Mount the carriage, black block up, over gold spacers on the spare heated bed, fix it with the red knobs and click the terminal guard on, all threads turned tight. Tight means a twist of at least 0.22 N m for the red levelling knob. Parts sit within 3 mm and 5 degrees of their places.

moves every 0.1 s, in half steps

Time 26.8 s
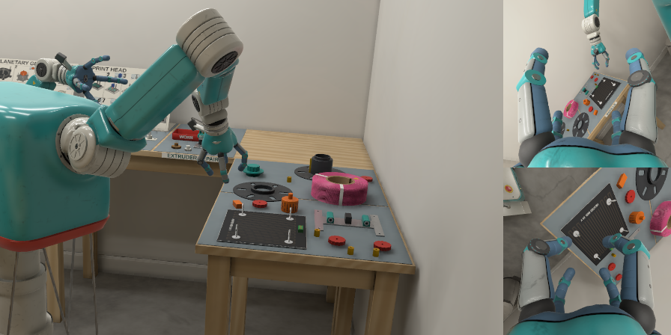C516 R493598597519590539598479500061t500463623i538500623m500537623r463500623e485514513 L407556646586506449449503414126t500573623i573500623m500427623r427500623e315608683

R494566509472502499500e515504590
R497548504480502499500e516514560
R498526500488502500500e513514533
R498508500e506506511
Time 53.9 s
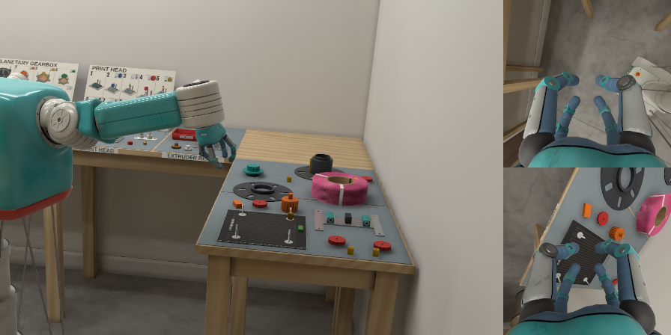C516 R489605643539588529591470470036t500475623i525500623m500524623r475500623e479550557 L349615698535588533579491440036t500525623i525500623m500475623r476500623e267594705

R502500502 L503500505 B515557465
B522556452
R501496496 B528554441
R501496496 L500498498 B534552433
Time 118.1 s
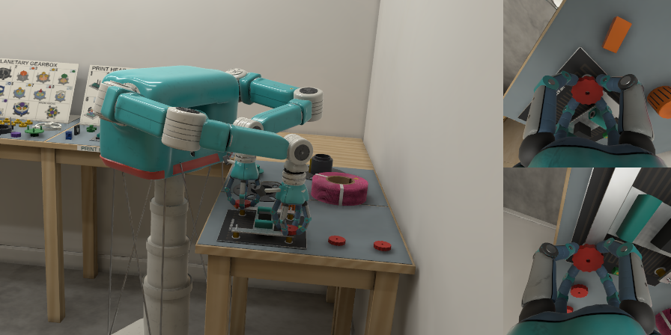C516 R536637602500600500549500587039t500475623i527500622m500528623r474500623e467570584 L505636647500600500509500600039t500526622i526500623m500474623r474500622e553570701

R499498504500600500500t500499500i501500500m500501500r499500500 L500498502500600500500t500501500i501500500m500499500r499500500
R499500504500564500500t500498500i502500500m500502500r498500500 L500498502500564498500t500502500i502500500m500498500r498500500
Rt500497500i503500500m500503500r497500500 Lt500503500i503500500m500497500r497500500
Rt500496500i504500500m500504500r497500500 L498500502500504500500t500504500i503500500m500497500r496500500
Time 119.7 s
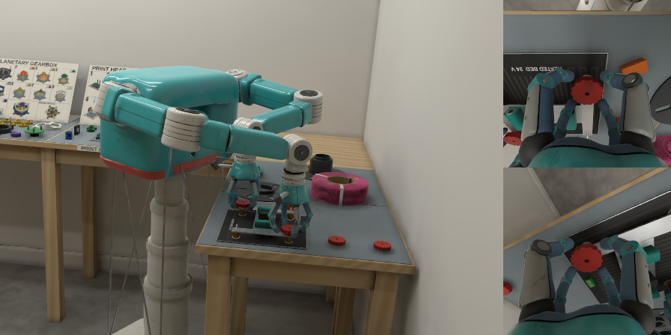C516 R536638602500600500464500593054t500466623i533500623m500533623r467500623e467570584 L505637647500600500429500570054t500534623i534500623m500466623r467500623e553572701

R498496502498390500500 L500498502500390500500
R498496500500390500500 L498498502500390500500
R500498500500390502500 L498498502500390500500
R500498502498390500500 L498496502498390500500
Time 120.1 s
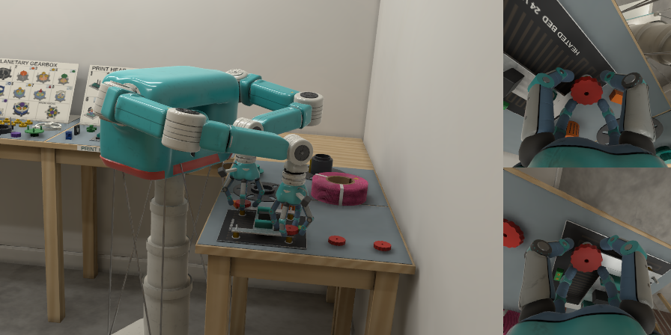C516 R536638602500600500407500536054t500466623i533500623m500533623r467500623e467570584 L505637647500600500400500495054t500534623i534500623m500466623r467500623e553574702

R500496502498390500500 L500496502498390498500e500516502
R498496502498390500500 L500498500500390498500
R498498502500390500500 L498498500500390500500
R498498500500390500500 L498498502500388500500
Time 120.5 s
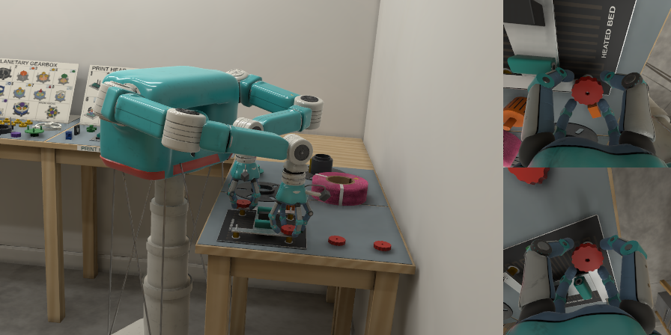C516 R536638602500600500410500456054t500466623i533500623m500533623r467500623e467571584 L505637647500600500437500423054t500534623i534500623m500466623r467500623e553577702

R498498500498390500500 L498498502500390500500
R498496502498390500500 L498498502498390500500
R500496502500390500500 L498496502498390498500
R500496500500390500500 L500496502500390498500
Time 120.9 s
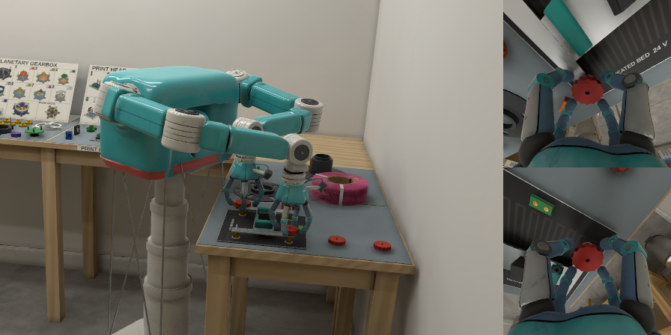C516 R536637602500600500472500404054t500466623i533500623m500533623r467500623e467571584 L505636647500600500514500401054t500534623i534500623m500466623r467500623e553579702

R498498500498390500500 L500498500500390500500
R498498502498390500500 L498498500500390500500
R498498502498390500500 L498498502500390500500
R500496502500388502500 L498498502498388500500
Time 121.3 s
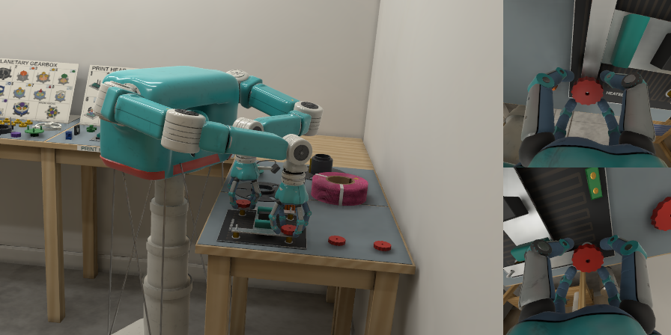C516 R536638602500600500552500414054t500466623i533500623m500533623r467500623e467571584 L505637647500600500582500443054t500534623i534500623m500466623r467500623e552582703

R500496500500388502500 L498498502498390500500
R500496502498390500500 L500498500500392500500
R498498502498390500500t500504500i496500500m500495500r505500500 L500498500500390500500t500494500i495500500m500505500r505500500e492526501
R498498502500392500500 L498496502500390498500
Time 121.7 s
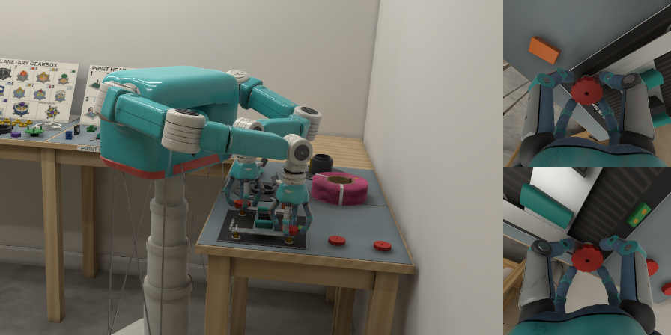C516 R536638602500600500598500480050t500468623i532500623m500531623r468500623e467571584 L505637647500600500598500522049t500531623i532500623m500468623r469500623e552586703

R498498502500414500500t500504500i496500500m500495500r505500500 L498496502500414498500t500494500i495500500m500506500r505500500
R498496500500458500500t500504500i496500500m500495500r505500500 L498498502500458500500t500495500i495500500m500506500r505500500
R500496500500490500500t500504500i496500500r505500500 Lt500497499i497500499m500504499r503500499
R500496502t500504500i496500500m500500499 Lt500491497i488500496m500512496r512500496
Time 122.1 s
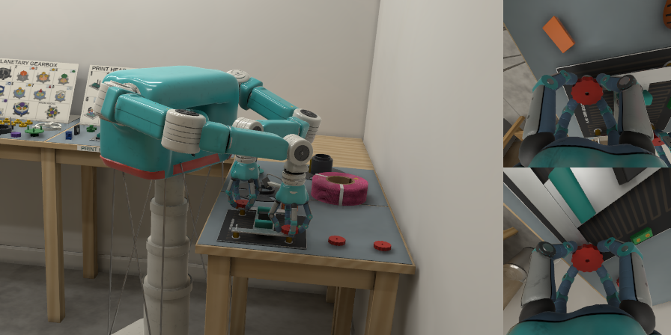C516 R536638602500600500600500509043t500472623i528500623m500528623r472500624e467571584 L505637647500600500587500549041t500527623i527500623m500473623r472500623e551589704

Rt500502499i495500499m500494498r506500498 L500498502500500500500t500485493i480500491m500521490r520500491
Rt500509497i486500495m500484494r515500494 Lt500482492i477500489m500525488r524500489
R500496502500508500500t500515494i478500490m500475490r524500489 L498496502500508500500
R498496502500546500500t500516493i476500489m500475489r525500488 L498496502500546500500t500484493i478500490
R498496502500586500500 L498496502500586500500
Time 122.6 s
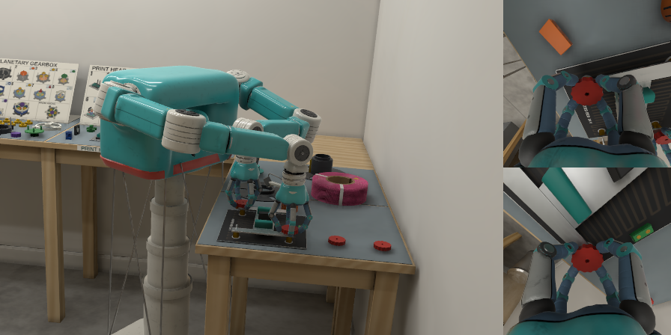C516 R536638602500600500600500494039t500474622i527500622m500526623r474500623e467571584 L505637647500600500593500536039t500526623i526500622m500473623r474500622e551588704

R498496502500606500500i478500490 L498496502500606500500
R498496502500610500500 L498496502500610500500
R498496502500610498500 L498496502500610500500
R498496502500610498500 L498496502500610500500
